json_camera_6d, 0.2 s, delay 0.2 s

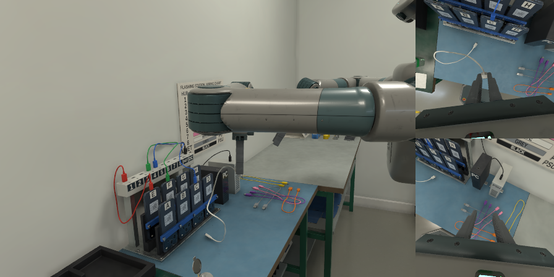R 299 13 1325, -44 86 27, 17 -22 96, 46. L 109 105 1034, 1 97 23, 13 -23 96, 16. Base. Camera 566, -5 -98 -21
{"right": {"position": [0.299, 0.013, 1.325], "rotation": [-0.881, -0.471, 0.051, 0.170, -0.215, 0.962], "gripper": 0.046}, "left": {"position": [0.109, 0.105, 1.034], "rotation": [-0.992, -0.016, 0.125, 0.125, -0.232, 0.965], "gripper": 0.016}, "base": [0.000, 0.000, 0.000]}

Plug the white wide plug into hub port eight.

{"right": {"position": [0.295, 0.019, 1.317], "rotation": [-0.880, -0.474, 0.027, 0.144, -0.213, 0.966], "gripper": 0.046}, "left": {"position": [0.154, 0.038, 1.052], "rotation": [-0.662, -0.440, 0.607, 0.730, -0.193, 0.656], "gripper": 0.000}, "base": [0.000, 0.000, 0.000]}
